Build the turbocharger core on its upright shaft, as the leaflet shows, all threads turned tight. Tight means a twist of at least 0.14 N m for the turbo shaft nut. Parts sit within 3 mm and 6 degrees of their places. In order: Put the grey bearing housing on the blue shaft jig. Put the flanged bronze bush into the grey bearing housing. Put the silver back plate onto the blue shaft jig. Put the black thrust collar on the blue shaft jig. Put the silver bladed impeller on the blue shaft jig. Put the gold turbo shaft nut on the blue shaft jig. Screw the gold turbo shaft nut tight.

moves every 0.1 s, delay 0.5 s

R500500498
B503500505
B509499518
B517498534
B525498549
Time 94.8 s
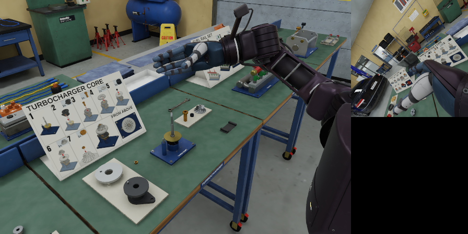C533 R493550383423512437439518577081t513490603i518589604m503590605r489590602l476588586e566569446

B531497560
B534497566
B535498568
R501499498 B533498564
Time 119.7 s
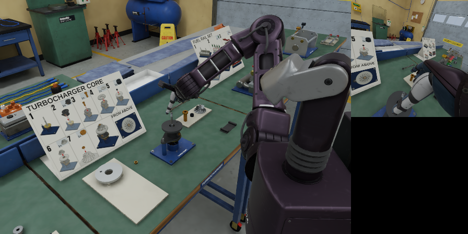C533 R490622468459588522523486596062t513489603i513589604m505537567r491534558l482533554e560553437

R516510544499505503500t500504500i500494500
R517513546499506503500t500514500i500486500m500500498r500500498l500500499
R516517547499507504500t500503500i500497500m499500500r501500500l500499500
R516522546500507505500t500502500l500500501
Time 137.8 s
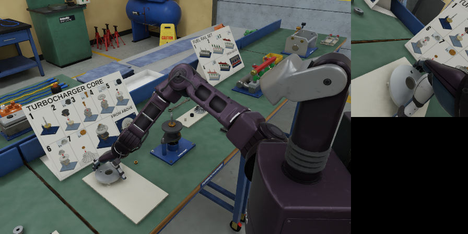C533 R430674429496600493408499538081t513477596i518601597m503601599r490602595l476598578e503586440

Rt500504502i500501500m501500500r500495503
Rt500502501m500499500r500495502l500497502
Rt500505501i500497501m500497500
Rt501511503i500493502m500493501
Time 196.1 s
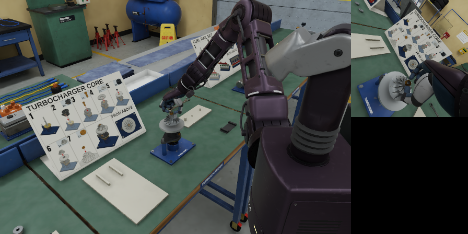C533 R489634469499600501400499508010t514524591i514556591m506537562r492534555l482533550e542542437

R500500498499479500500
R501499499500491500500
hold
hold
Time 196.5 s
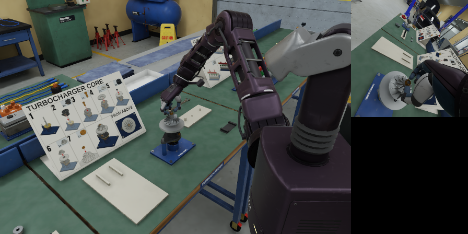C533 R489634469500600501426500432010t514524591i514556591m506537562r492534555l482533550e531552442

hold
R500500499500507500500
R500500499500514500500
R501499499500517500500
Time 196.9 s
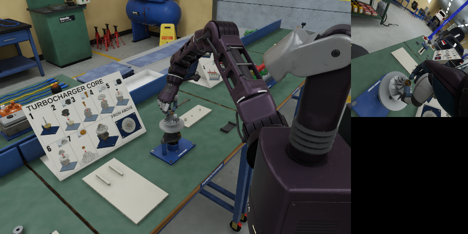C533 R489634469500600500448500415010t514524591i514556591m506537562r492534555l482533550e528555444

R501499499500518500500
R501499499500518500500
R501500499500516500500
R500500499500509500500
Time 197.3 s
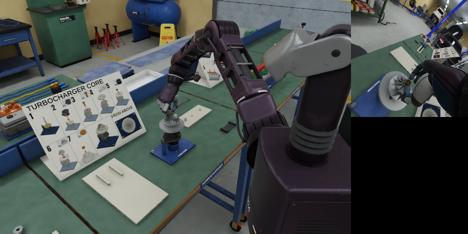C533 R489634469500600500440500420010t514524591i514556591m506537562r492534555l482533550e529553443

hold
R500499499
hold
Rt500504500i500495500
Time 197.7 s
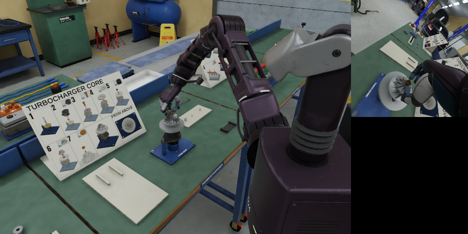C533 R489634469500600500421500438010t514524591i514556591m506537562r492534555l482533550e532550441

hold
hold
Rt500502500i500495500
Ri500499500
Rt500502500i500501500
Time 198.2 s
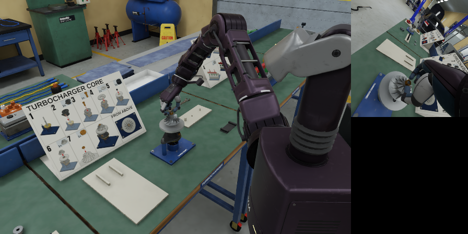C533 R489634469500600500420500440009t514524591i514555592m506537562r492534555l482533550e532549441

Rt501499499i501497499
Rt501504497i502492496m500500498r500500498l500500498
Rt501508495i502488494m500500497
Rt501509495i502488493r500500497l501500498
R501500499501502500500t501510495i502488493m500500497l501501498
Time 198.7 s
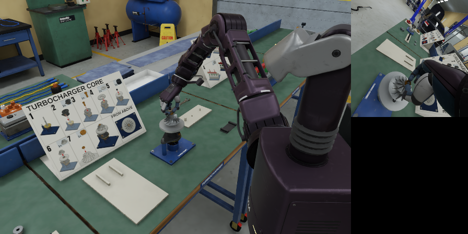C533 R489634469500600500420500440004t514528591i515551592m506537562r492534555l482533550e532549441

R501500499501512500500r500500498
R501500499500524500500m500500497r500500498l500500498e503489492
R501500499500539500500r500500498l500500498
R501500499500550500500
R501499500500553500500t501511495m500500498r500500498l500500498
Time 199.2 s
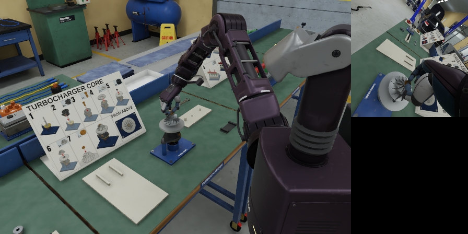C533 R489634469500600500419500441003t515528590i515550592m506537559r492534553l483533548e533549441

R501499500500552501500
R502500499500546500500
R503501497499539499500m500501498r500501498l500501499e556525523
R502501497499536499500
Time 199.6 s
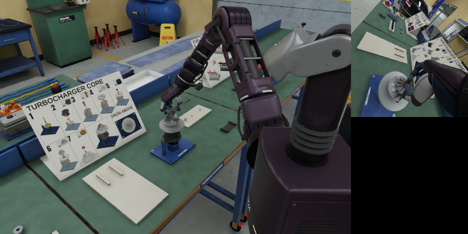C533 R489634469500600500401500489003t515528590i516549592m506537556r492534550l482534545e536542436

R501501497500540500500
R500501497501549500500e489516513
R500501497501554500500
R500501498501556500500i502487493r499501499l500501499e461507506
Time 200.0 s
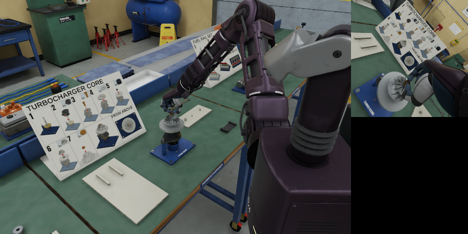C533 R490634469500600500417500555003t515529590i516550592m506537554r492534549l482534544e555544439

R500500498500556500500e448493493
R500500498500557500500e441488484
R499501498501556500500e443492481
R499501498501556500500e447498481
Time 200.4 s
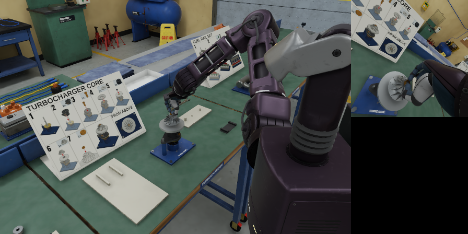C533 R490634469500600500471500596003t515529590i516550592m506538553r492534548l482534543e553551445

R499501498500556500500e455507486
R498501499500555501500e463513491
R499501499500549501500e468513491
R499501499500537500500e470509487
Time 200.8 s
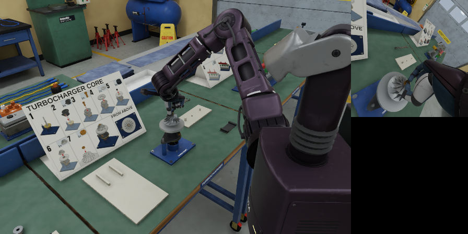C533 R490634468501600500551500586003t515528590i515549592m506538553r491535547l482535543e531548440

R499501500500523500500e478506489
hold
hold
Ri502489494r500501500
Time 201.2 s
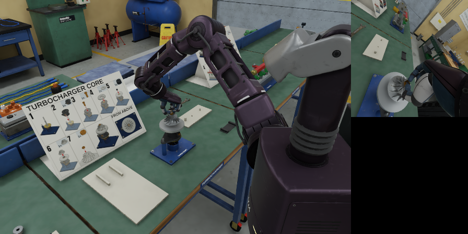C533 R490634468500600500597500523003t515528590i515549592m506538553r491535547l482535543e514551434

Rt500505498i501494497
Rt500499500i500501500r500499500
Rt500497500i500502500r500499500
Rt500495500i500505500
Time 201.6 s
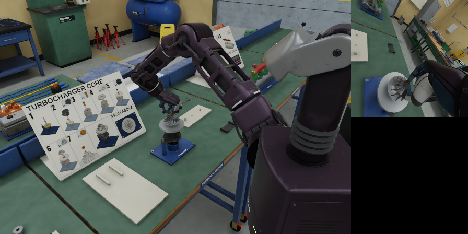C533 R490634468501600500600499502003t515528590i515549592m506538553r491536547l482535543e508553431

Rt500495501
R500499499t500498500
Ri499503500m500499504r500500503l500499501
Rm500500505r500499503l501498504
R501499500501495500500m500500505r500499506l500499503
R501499500501488500500m500500505l501499505
R502499499500483500500
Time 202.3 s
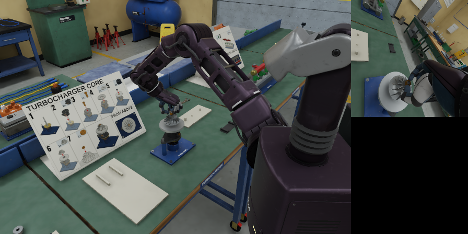C533 R489635468500600499600500503010t515523590i515553592m506538553r491535547l482535543e508553431

R502499498500481500500m500499504r500500502
R502500499500471500500r500500502e516490502
R502500499500456500500l500500501e533490513
R502499500499447500500e546492521
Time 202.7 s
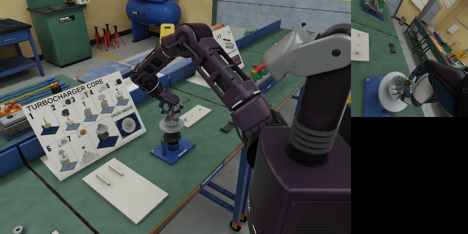C533 R489634468501600500600499508011t515524590i514556592m506538558r491534551l482534546e508551430

R501499500500444501500r500500501e549495521
R501499500500444501500e551500520
R500499499500444500500
R500500500501444500500
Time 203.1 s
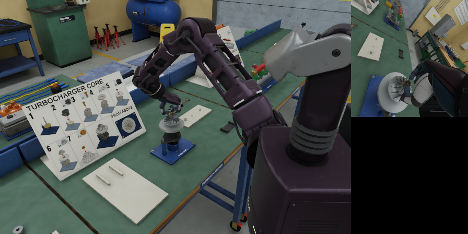C533 R490635468501600500589499545010t515524590i514556592m506537562r492534554l482533549e516547432

R500500500501444500500
R500500500500444500500
R500499501500444500500e528497497
R499499501500444501500
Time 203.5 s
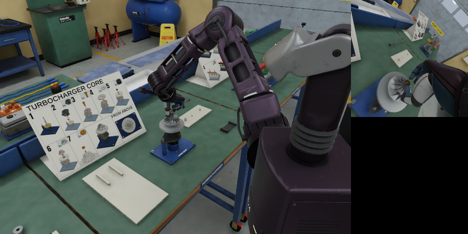C533 R490634469500600499528501596010t515524590i514556592m506537562r492534555l482533549e537546440

R498499501500445501500
R497498501501445501500e464489490
R497498501501445500500
R499500500500444499500
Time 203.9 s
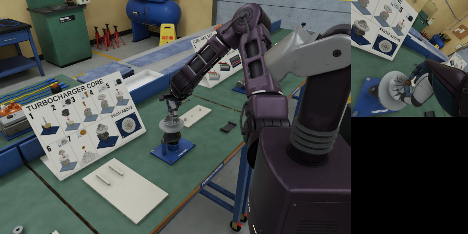C533 R490635469501600500447501584010t515524590i514556592m506537562r492534556l482533549e553545440

R500500501499444499500
R500500501499445499500e475526516
R499500499500445500500e466526511
R498500498500454500500
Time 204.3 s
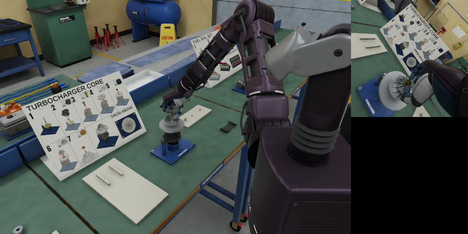C533 R489634469499600501402499518010t515524590i514556592m506537562r492534556l482533549e543541437

R499500498499468500500
R500499499499483500500
R501499499500494500500
hold
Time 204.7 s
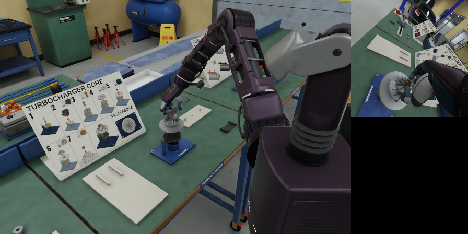C533 R490634469500600500421500439010t515524590i514556592m506537562r492534556l482533549e532551442

hold
R499499498500500500500
hold
Ri500498500
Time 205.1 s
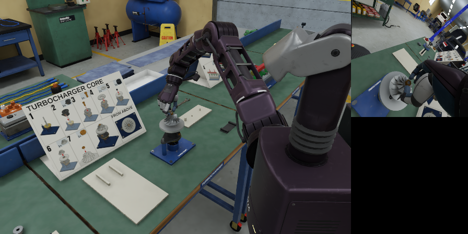C533 R489634469500600500452500412010t515524590i514556592m506537562r492534556l482533549e528556444

Rt500504501i501494500
hold
Rt500504500i501494499
Ri501494500
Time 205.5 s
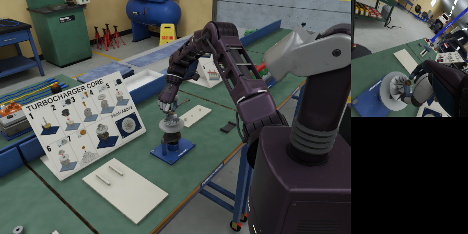C533 R489634469500600500452500412010t515524590i514556592m506537562r492534556l482533549e528555444

Ri500500499
Rt500497500i500499499
R501500500t500502498i501495496m500500499r500500499
Rt500501499i501495498m500500498r500500498l500500499
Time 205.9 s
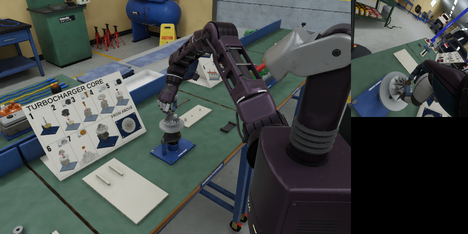C533 R489634469500600500452500412005t515527591i515551592m506537562r492534556l482533549e528555444

R501500499500506500500t500503498i501494497m500500497r500500497l500500498
R501500500500516500500t500503499i501493497m500500497
R502500500500530500500t500504499i501493497m500500497r500500498l500500498
R502500500501545500500t500505498i501492496m500500497r500501498l500500498e513478488
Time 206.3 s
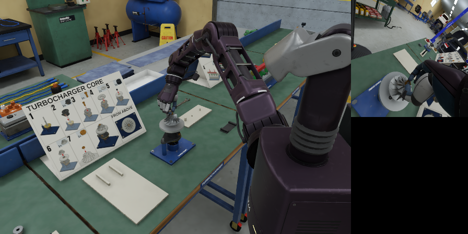C533 R489634469500600500452500412004t515527590i515550592m506537562r492534555l482533549e527555444

R502500500500554500500t500506498i501491496
R502500500500556500500t501507497m500500498r500501498l501501498
R502499501500557500500t501508497i502490495m500500498r500501498
R502500501500556500500t501509496i502489494
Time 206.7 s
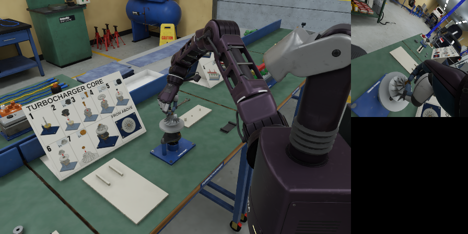C533 R489634469500600500433500426003t515528589i515550592m506537559r492533553l482533547e530552443

R502500500500551500500t501510496m500501498r500501498l500500499
R504501498500542499500t500511495i502488493l500500499
R503501497499534499500e551527523
R502501497499534500500
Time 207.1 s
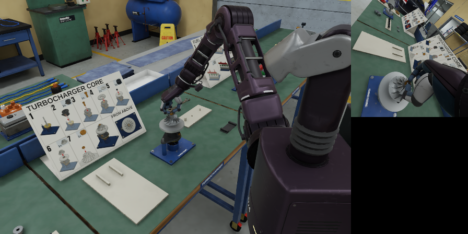C533 R489634469500600500400500497003t515528590i515549592m506537556r492535550l482534545e537542436

R501501496501544500500i498487492m500500499r500501499l500501499e504521515
R500501496501552500500e483514512
R500501497501555500500t502510494r500501499e469511510
R501500498500557500500e458506505
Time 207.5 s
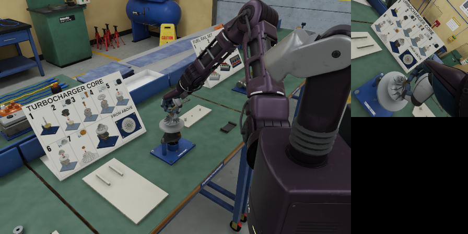C533 R490634470500600499419501558002t515529590i520549592m506538554r492536549l482534544e556545440

R501500498500557500500e445492491
R501501497500556499500e438485479
R500501497501556499500e441491478
R499500498501556500500e451502484
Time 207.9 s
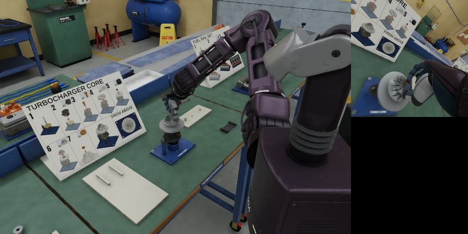C533 R490634469500600500477500597003t514529590i517549592m506538553r492536548l482535543e552552445

R500500498500556501500e458509488
R499500498500552501500e467513492
R499500499500539500500e475512494
R499500499500525500500e481507493
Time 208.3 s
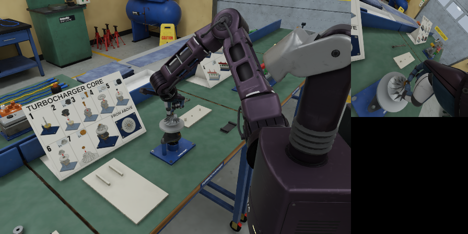C533 R490634468501600500558500582003t515527590i516548592m506538553r492537547l482535543e528548439

R499500499501512501500
hold
R500500500500500500500
Rt503512494m500500499
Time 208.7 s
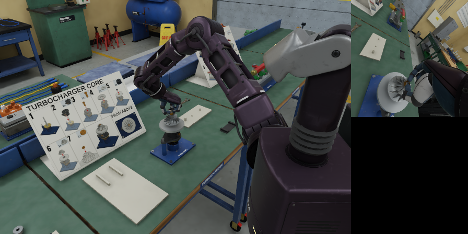C533 R490634468501600499598499522003t514527590i516548592m506538553r492537547l482535543e514552434

hold
Rt502508496i501492496
Rt500502499i500498499m500500501
Rt500498500i500502500m500500501
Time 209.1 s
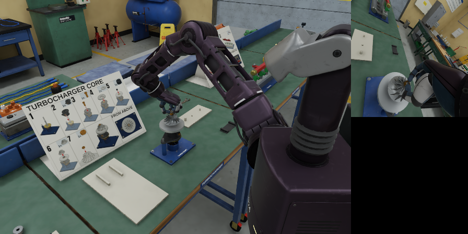C533 R490634468500600500599500511003t514527590i516548592m506538553r492537547l482535543e511552433

Rt499496500i499504500
Rt499494500i499508500m500500501r500500501l500500501
Rt500497501m500499504r500498503l500498502
Rm500500505r500498505l500499502
Ri499501499m500500505l500498504
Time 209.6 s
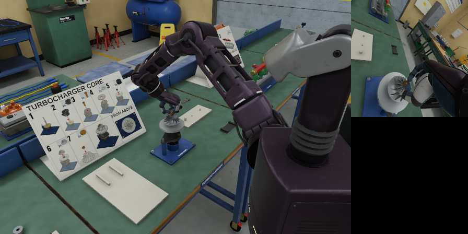C533 R490634468501600500599499511003t515527590i516548592m506538553r492537547l482535543e511552433

R500499499500498500500m500500505r500500503l500500503
R499500498500491500500r500500502
R499501498500481500500m500499503l500500501
R500500498500471501500r500499502l501499502
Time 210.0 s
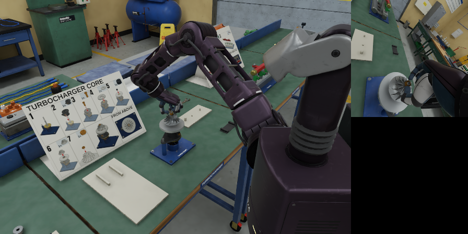C533 R490634468501600500599500511011t514523590i515556592m506537555r492535549l482534544e511552433

R502499499500462500500r500499502l501499502e518486499
R503499500500453500500e531488509
R502499500500447500500l500500501e544494519
R501499500500444501500e552499522
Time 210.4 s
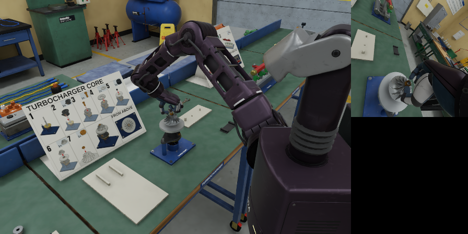C533 R489635468501600500598499520011t515523591i514556591m506537561r492535553l482534548e512551432

R500500500500444501500e553504520
R500500500500444501500
R500499500501444500500
R499499500501444500500
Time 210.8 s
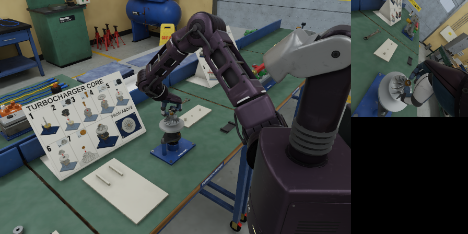C533 R490635468501600500568500573011t515523591i514556591m506536562r492534555l482533550e524546436

R499500500500445500500e531497497
R500500500500446500500
R499498501501446501500
R498498502501446501500e468484487
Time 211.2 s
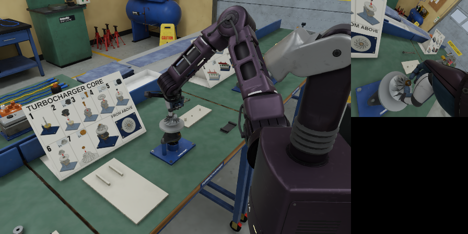C533 R490635469500600499492501600011t515523591i514556591m506536562r492534555l482533550e546546441

R497498501500446500500
R499500499499452499500
R500500500499461499500
R501500501500479500500
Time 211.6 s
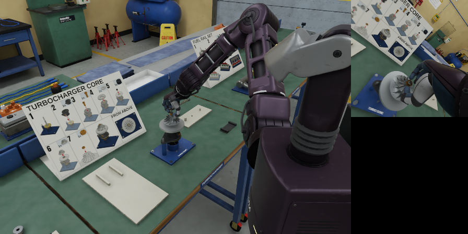C533 R490635469500600500421501562011t515523591i514556591m506536562r492534555l482533550e552543438

R500499500500493500500
R500499498
hold
hold
